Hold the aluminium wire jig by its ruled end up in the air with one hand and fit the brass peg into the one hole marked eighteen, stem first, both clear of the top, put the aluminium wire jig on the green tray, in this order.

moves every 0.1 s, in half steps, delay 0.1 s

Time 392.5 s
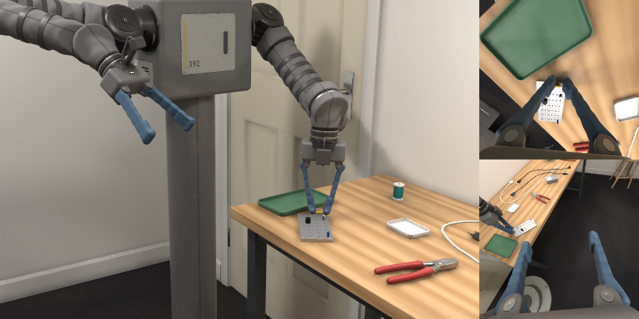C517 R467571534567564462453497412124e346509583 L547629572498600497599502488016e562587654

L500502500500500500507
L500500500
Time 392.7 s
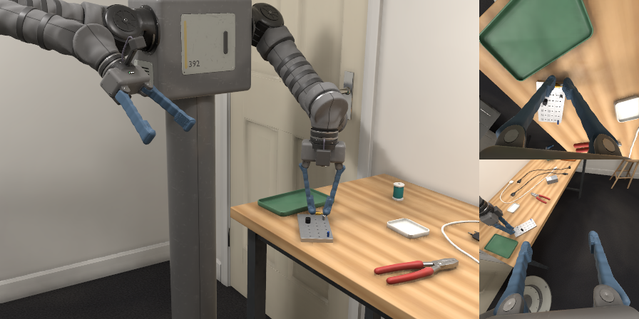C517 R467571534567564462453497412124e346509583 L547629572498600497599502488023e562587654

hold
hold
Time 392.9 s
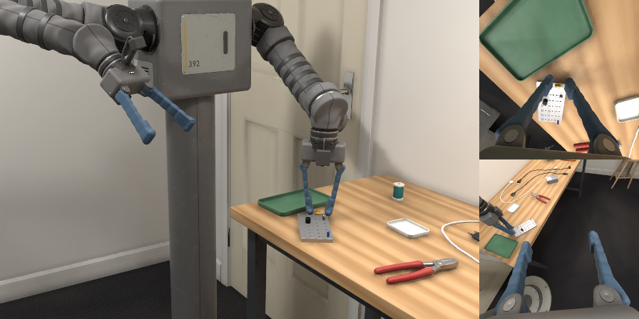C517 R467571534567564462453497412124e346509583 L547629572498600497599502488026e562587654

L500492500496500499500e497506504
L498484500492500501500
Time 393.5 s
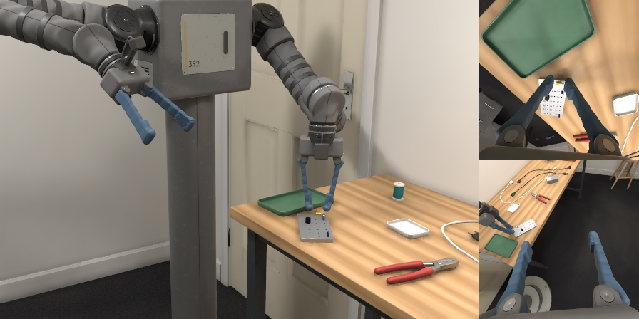C517 R467571534567563462453497412124e346509583 L546626572498599484599500488023e562591659

L486498498466500499500
L488498498471494502500
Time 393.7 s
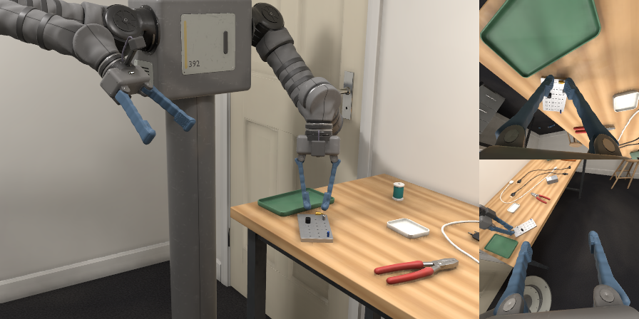C517 R467571534567563462453497412124e346509583 L545626572499597474599498488023e561595664

L492498497482456513500e475534532
L496500499491414529500e459532516
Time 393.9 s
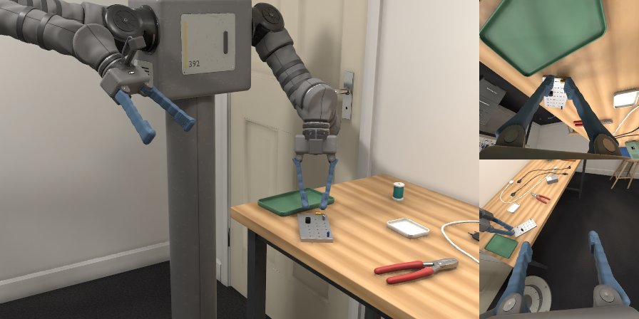C517 R467571534567563462453497412124e346509583 L544626572499595468600499495023e560598668

L498500500498384540500e447532502
L500500500501370547500e440530497
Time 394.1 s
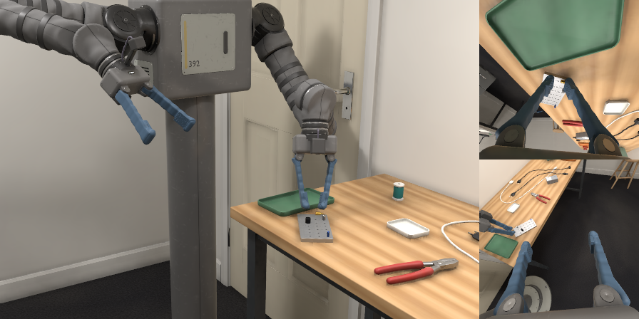C517 R467571534567564462453497412124e346509583 L544626572499594466596511526023e556601668

L500500500503366547500e434528492
L500502500502364549500e427526490
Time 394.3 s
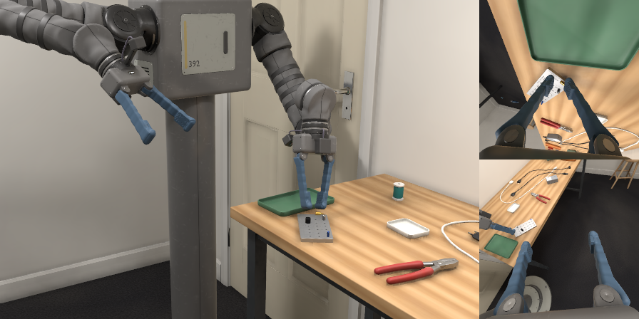C517 R467571534567564462453497412124e346509583 L544626572499594466577523560023e550603668

L500502500502366549500e419524487
L500500500501372545500e417522487
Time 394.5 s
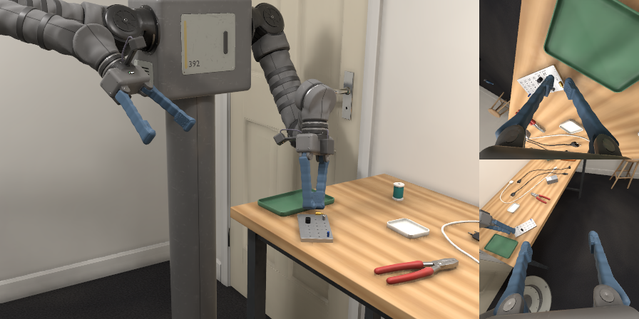C517 R467571534567564462453497412124e346509583 L544626572498594466545531584023e544605667

L500500500501408533500
hold
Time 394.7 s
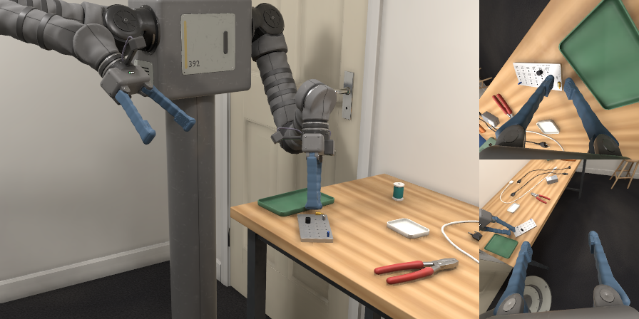C517 R467571534567564462453497412124e346509583 L544626572498594466518534592023e540606666

hold
hold
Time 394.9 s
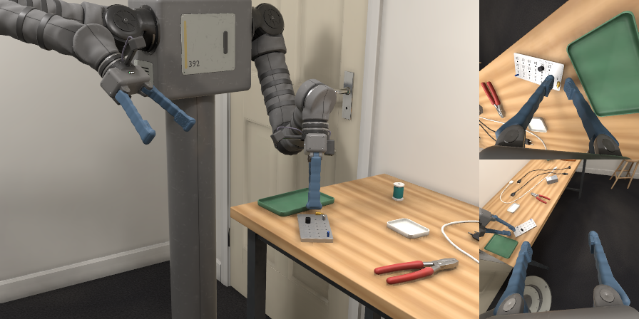C517 R467571534567564462453497412124e346509583 L544626572499594466503534594023e536607665

L498500500500498500500
hold
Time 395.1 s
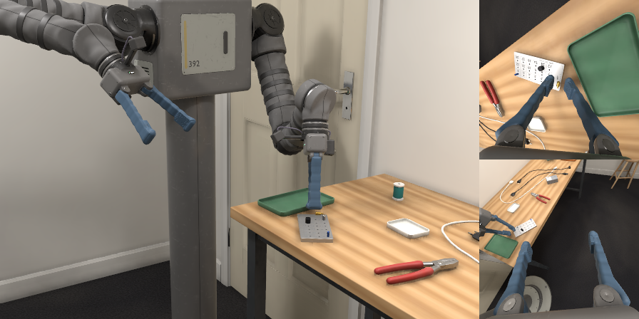C517 R467571534567564462453497412124e346509583 L544626572499594466503534594023e536607665

hold
hold
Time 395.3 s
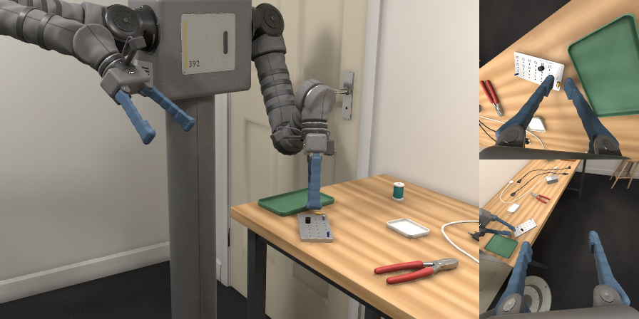C517 R467571534567564462453497412124e346509583 L544626572499594466502534594023e536607665

L500508500500502500492
L500514498500504500500
L501518496
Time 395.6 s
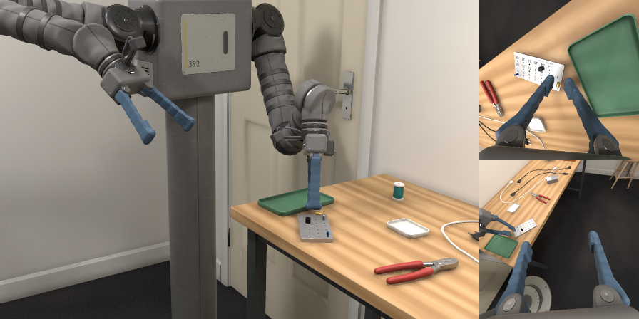C517 R467571534567564462453497412124e346509583 L544627572499594466503534594020e536607666

L499518496
L499516496
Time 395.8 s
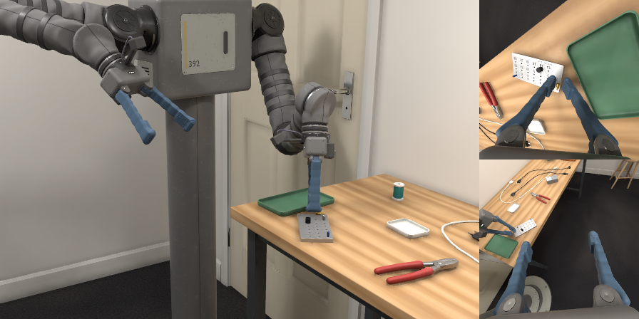C517 R467571534567564462453497412124e346509583 L544628571498594466504534594015e537607666

L499512496
L500508498
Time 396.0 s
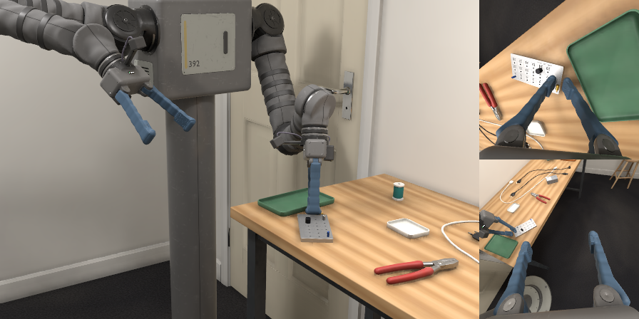C517 R467571534567564462453497412124e346509583 L544630571498594466504534594015e537608666

hold
hold
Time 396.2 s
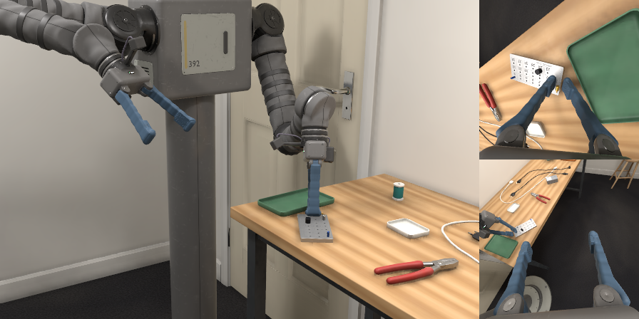C517 R467571534567564462453497412124e346509583 L544630571498594466504534594015e537608666

hold
L500500500500500500493
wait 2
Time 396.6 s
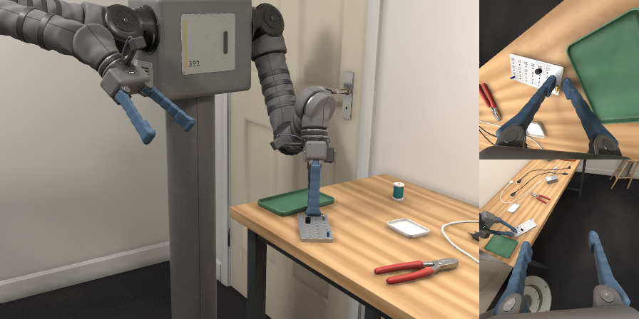C517 R467571534567564462453497412124e346509583 L544630571498594466504534594015e537608667

hold
hold
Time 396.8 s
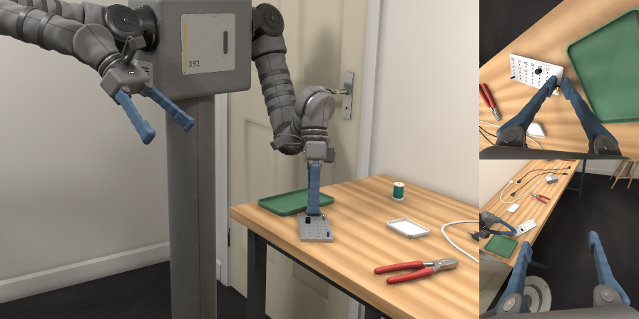C517 R467571534567564462453497412124e346509583 L544630571498594466504534594008e537608667

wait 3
R520510503506504501495 L500478500500502502500
R540520506514508504491 L500456502501502508500
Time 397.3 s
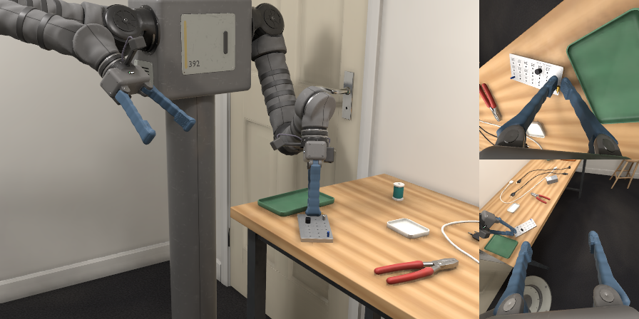C517 R467571534567564462453497412124e346510582 L544630571498594466504534594007e537607666

R567532515523516508500 L499424504501504516500
R581538525531520511486 L501406504502504527500e518468452
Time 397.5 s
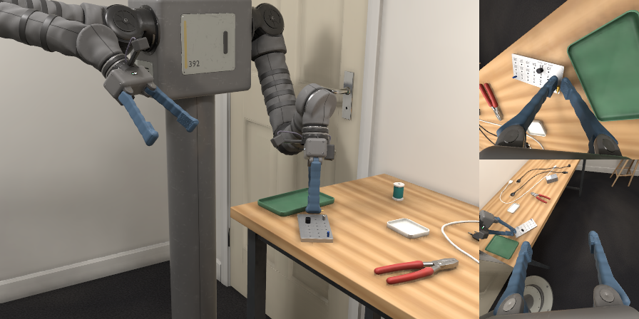C517 R470573534565566463451500413123e349519576 L544626571496594466504534594007e536606664

R591544541535526512500e620712393 L511388496503506533500e584444455
R595544552535528512496 L524380488504508539500e647416467
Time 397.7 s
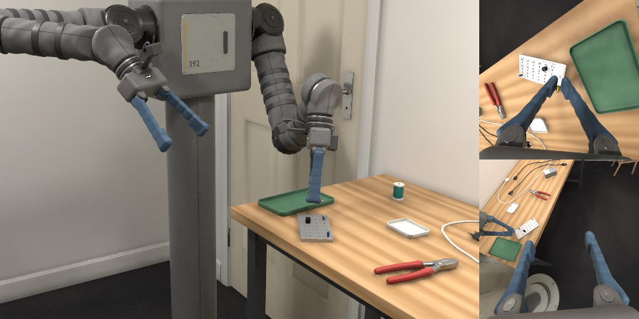C517 R477577536561571466445507417110e357537567 L543618571488593466502534594007e540603660

R599544554534528514500 L538376478506508541500e674392473
R601544552532530515495 L547378473505508543500e669374478
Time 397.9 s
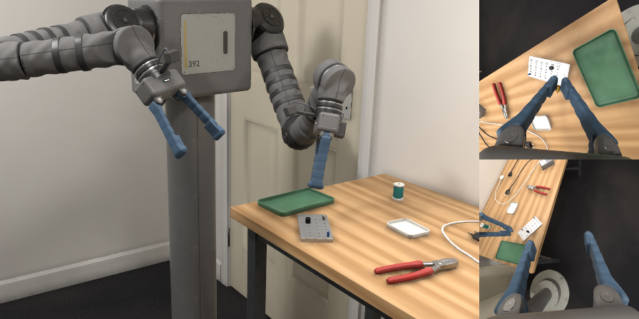C517 R485581541556576469438514423106e370551560 L545608570478592467501534594008e554595657

R602546548532530517500 L554380466505508543500e643366480
R602546548529532519495 L559382463505506543500
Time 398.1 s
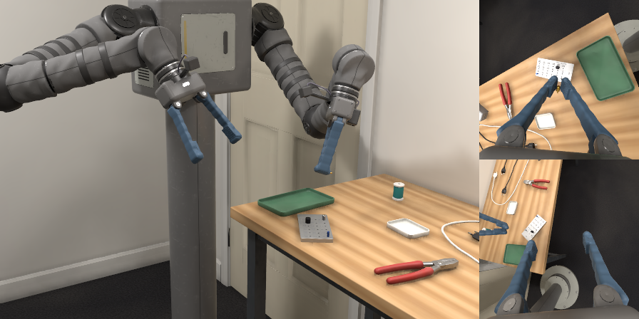C517 R493584545551582472431519430101e385558554 L549598567466589470500532595008e567584655

R600546546529532519500 L561382461505506543500
R600546544529532519496 L559384461505506543500
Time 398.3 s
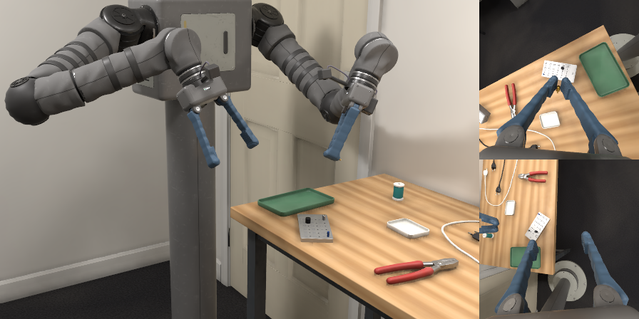C517 R502588549544587476424521438096e400561550 L554589564455585473498530595008e574573652

R598546544527534519500 L556392464504506539500
R598546544527534519495 L550404467503506535500e512390451
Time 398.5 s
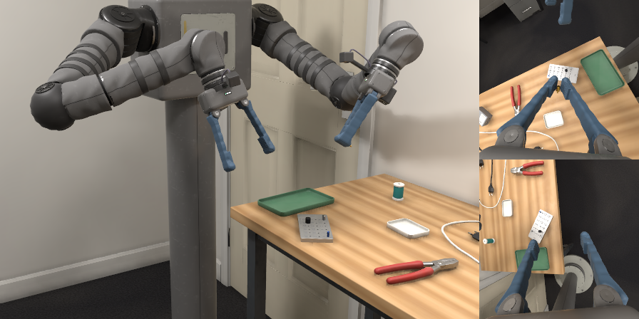C517 R510592552537591479418521447092e413561548 L559579561444579475496527596008e577563648

R598544544525536518500 L543420472502504529500e499400453
R598544544523536520496 L534432475502504523500
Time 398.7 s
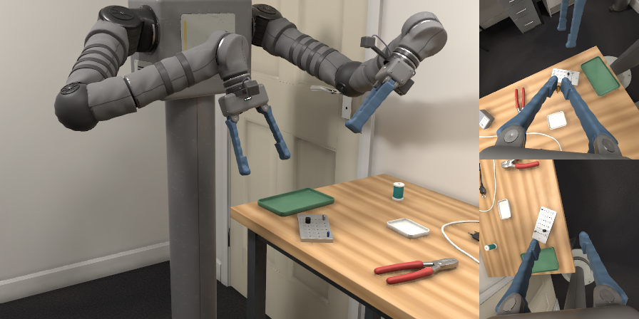C517 R519596556530594483412520458087e425561548 L563571558436573477496526596007e577554644

R598546544521536520500 L525448482501502516500
R594550543521536522497 L518460487502502512500
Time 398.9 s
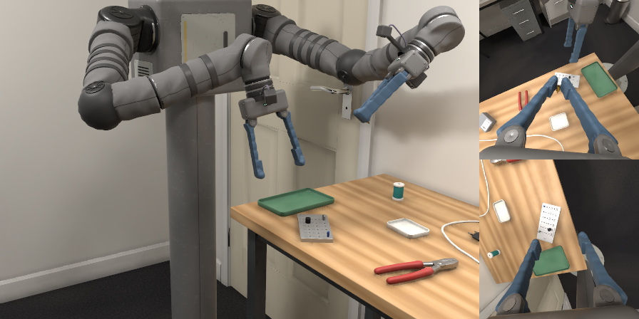C517 R527600560522597487407517469083e437559549 L566566556431569479495525597008e576546640

R587560540519536521500 L511478492
R573570536517536521500e606514545
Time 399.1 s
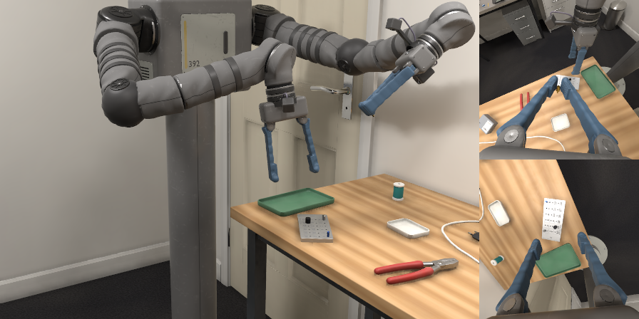C517 R535604563515599491403513480080e448558551 L567562555428567480495524597008e575541639

R549578524515532519500
R526580514512528516500
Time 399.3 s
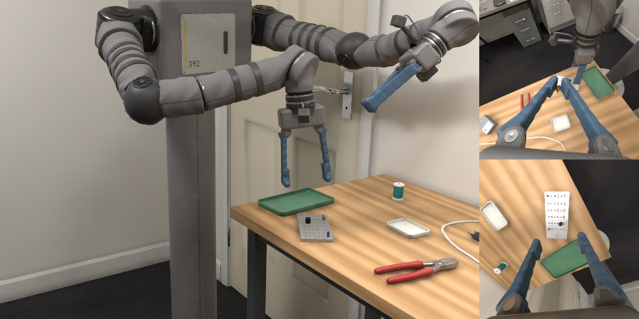C517 R541610566507600495401507490080e457560555 L568562555428566480495524597008e575540638

R509570506508520511500 L500500500
R502558502505514507500
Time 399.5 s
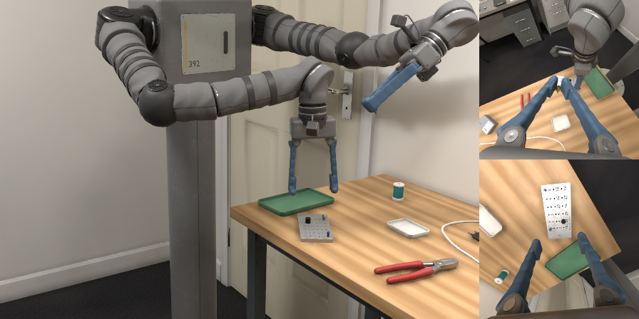C517 R543615567503600498400503497080e459561557 L568562555428566480495524597007e575540638

R500536502
hold
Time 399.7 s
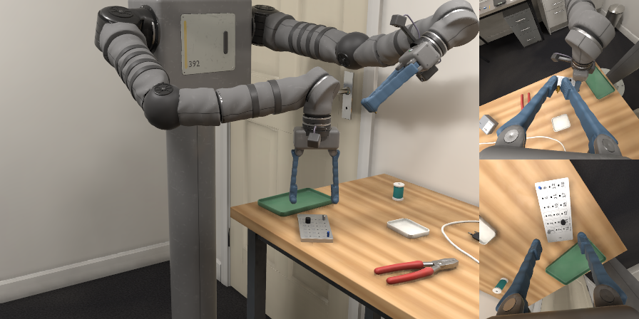C517 R543621567500600500400500502080e460564559 L568562555428566480495524597007e575540638

hold
hold
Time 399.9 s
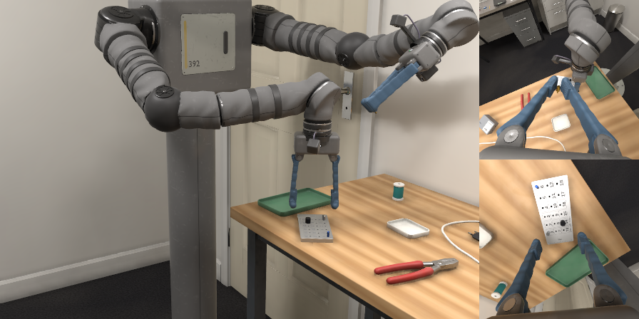C517 R543623567500600500400500503080e460564559 L568562555428566480495524597007e575540638

hold
R500516500
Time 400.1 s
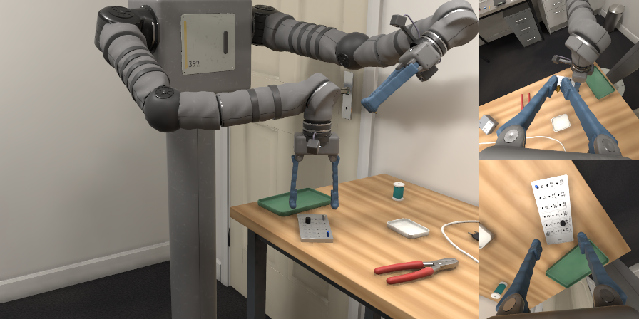C517 R543623567500600500400500503080e460564559 L568562555428566480495524597007e575540638

R500530500500502500500
R500540500
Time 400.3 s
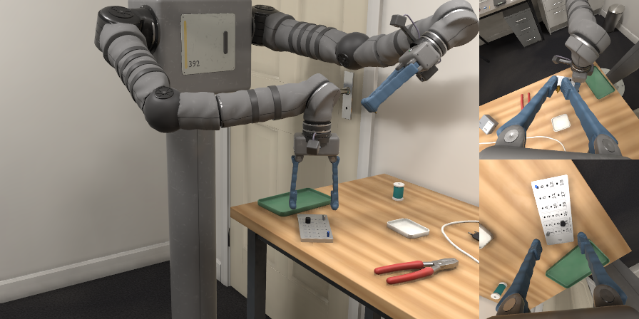C517 R543625567500600500400500503080e460565560 L568562555428566480495524597007e575540638

R500538500
R500530500
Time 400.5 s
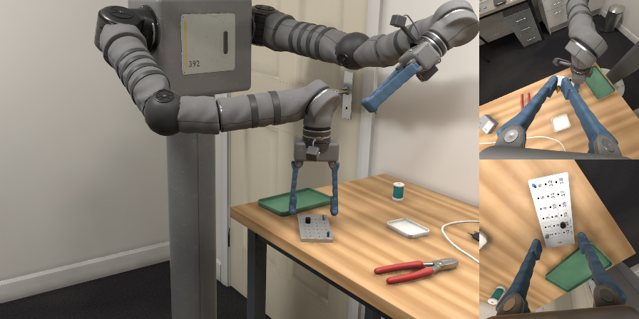C517 R543628567500600500400500504080e460567560 L568562555428566480495524597007e575540638

R500524500
hold
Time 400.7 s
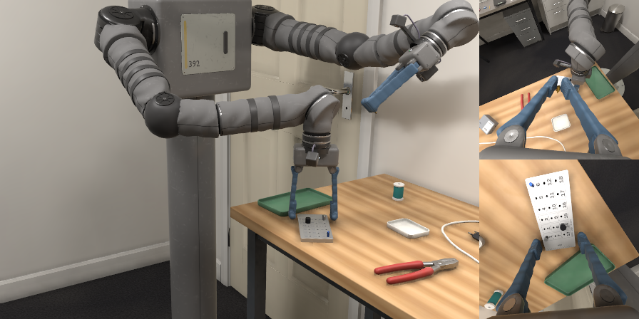C517 R543630567500600500400500504080e460568561 L568562555428566480495524597007e575540638

R500506500
hold
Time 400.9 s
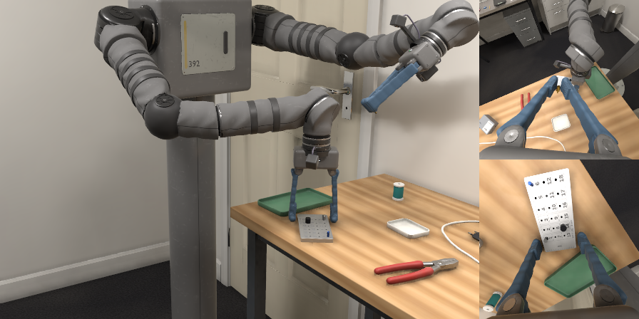C517 R543631567500600500400500504080e460569561 L568562555428566480495524597007e575540638

hold
R500500500500500500460
R500500500500500500460
R500500500500500500490
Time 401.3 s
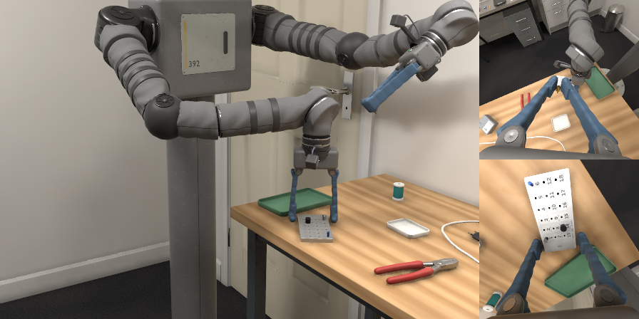C517 R543631567500600500400500504080e460569561 L568562555428566480495524597007e575540638

R500500500500500500460
R500502500500500500460
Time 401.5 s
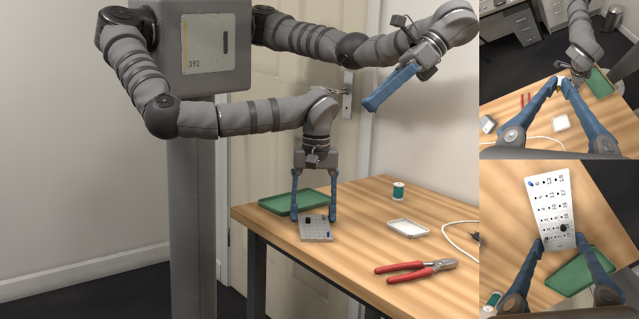C517 R543631567500600500400500504070e460569561 L568562555428566480495524597007e575540638

R500502500500500500490
R500502500500500500460
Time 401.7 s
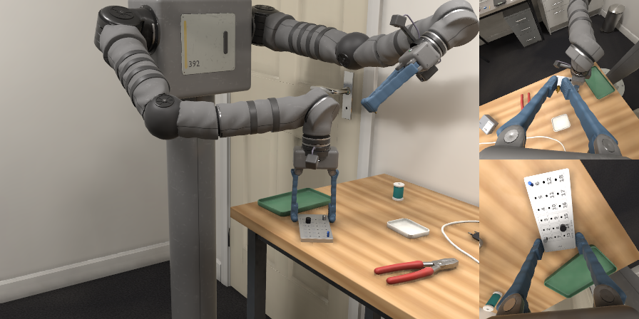C517 R543631567500600500400500504069e460569561 L568562555428566480495524597007e575540638

R500502500500500500490
R500502500500500500490
R500502500500500500490
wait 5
R500494500
R500488500
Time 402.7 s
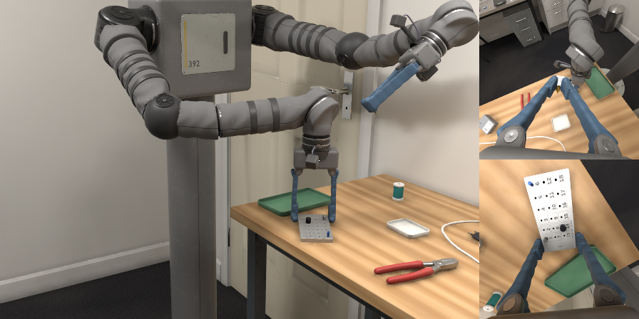C517 R543631567500600500400500504069e460569561 L568562555428566480495524597007e575540638

R500480500
R500474498
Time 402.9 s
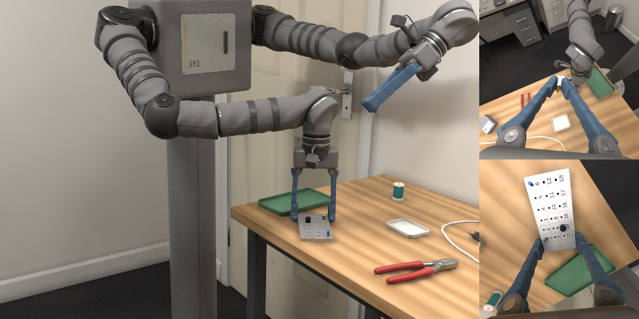C517 R543630567500600500400500504069e460568561 L568562555428566480495524597007e575540638

R500474500
R500476500
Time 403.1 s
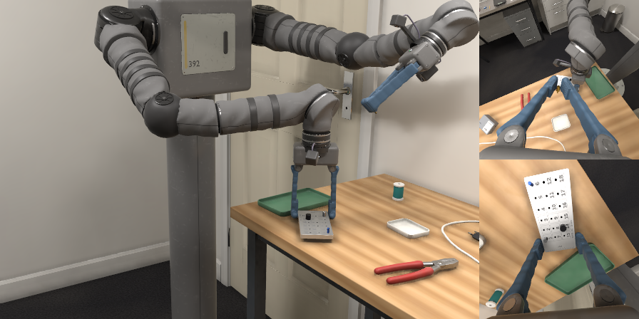C517 R543628567500600500400500504069e460567560 L568562555428566480495524597007e575540638

R500484500
hold
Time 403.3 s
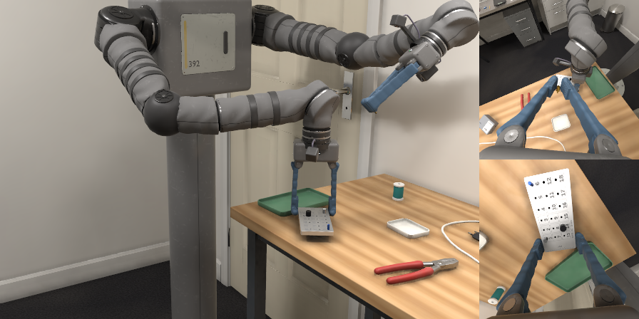C517 R543626567500600500400500504069e460566560 L568562555428566480495524597007e575540638

hold
hold
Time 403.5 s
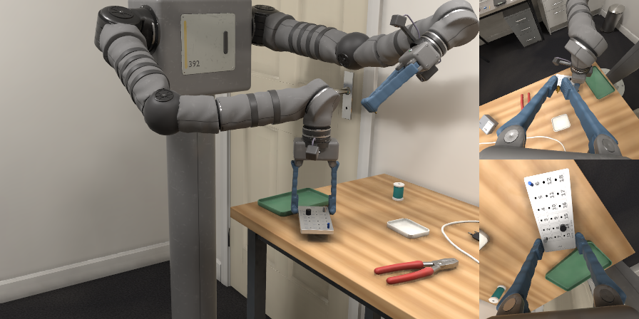C517 R543626567500600501400500504069e460566560 L568562555428566480495524597007e575540638

R496492497497490495500 L494502499
R495488493496482489500 L486506498
R489482490494472485500 L478510497
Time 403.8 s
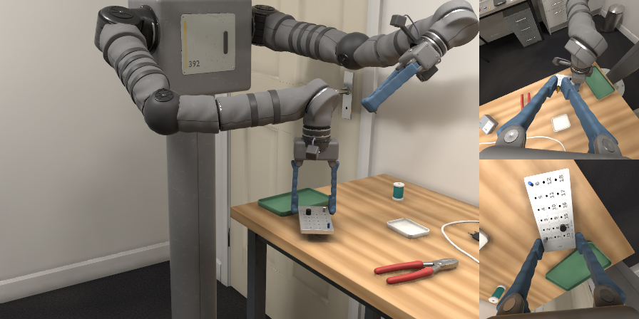C517 R543626567500600500400500503069e460566559 L568562555428566480495524597007e575540638

R487480490495466483500 L476512496
R487478490493464481500 L474512496
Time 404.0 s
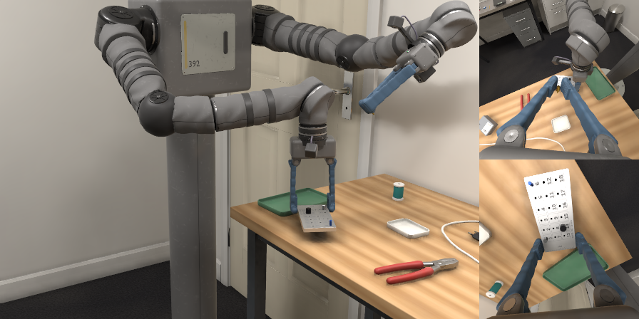C517 R542624566506600499400506493069e454567558 L565563554428566480495524597007e575543639

R488478488491462480500 L470514495
R488478488489462480500 L466516495
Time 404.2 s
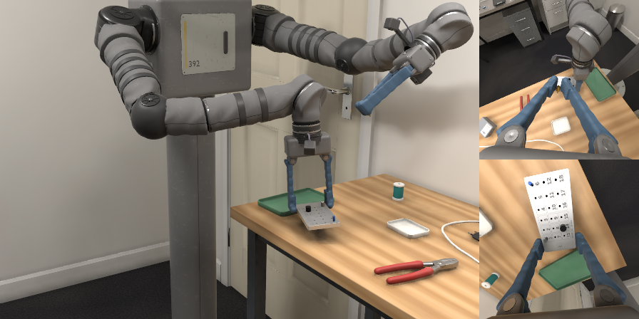C517 R541623566510599498402510485069e452568557 L564564554428567480495524597007e575544639

R486480488487462480500 L464516494
R488478488487462480500e444524495 L462518494
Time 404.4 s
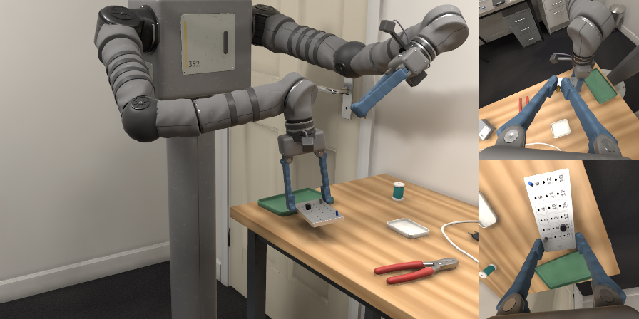C517 R540620564518598496406516471069e445570556 L561565554428567480495524597007e574548639

R487478490487462480500 L460518494
R488476488485462481500 L460520494
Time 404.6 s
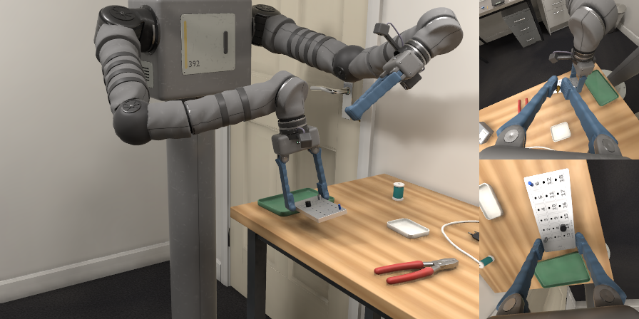C517 R539619563524597495411520460069e441572555 L557567553428567480495524597007e573551639

R486478488483464481500 L460520494
R485478490483464481500 L462520494
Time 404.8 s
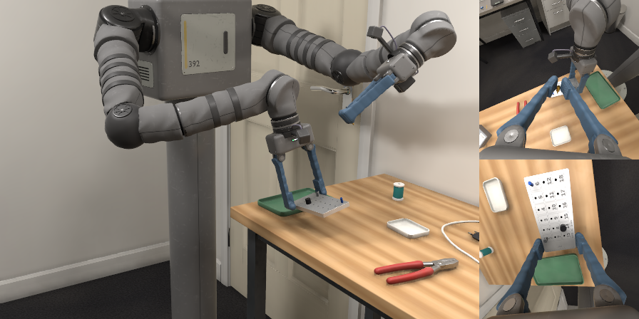C517 R538617563530595494417523449069e436573555 L554568553428567480495524597007e572553639

R486478488481464481500 L462518494
R486478488480464483500 L464516494e482528497
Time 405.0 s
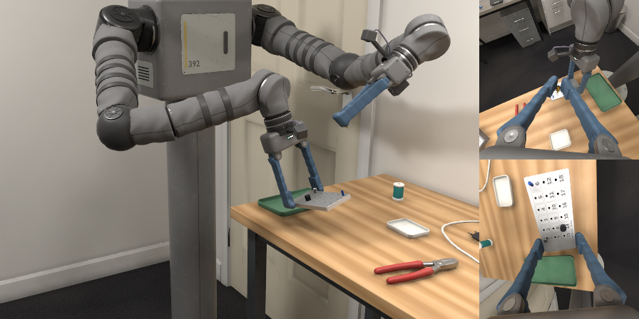C517 R537615561536593493424525440069e432575555 L551570552428566480495524597007e571555639

R488478488478464482500 L466516495e480528497
R487478490478466482500 L468514495
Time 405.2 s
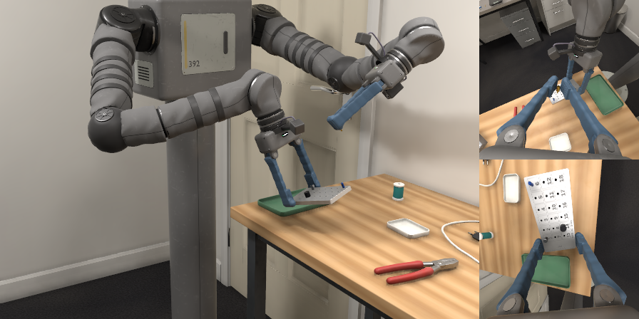C517 R535613560541591492432524431069e427575555 L548571552428566480495524597007e569558639

R485478490477466482500 L472514496
R485476490477466482500 L472512496
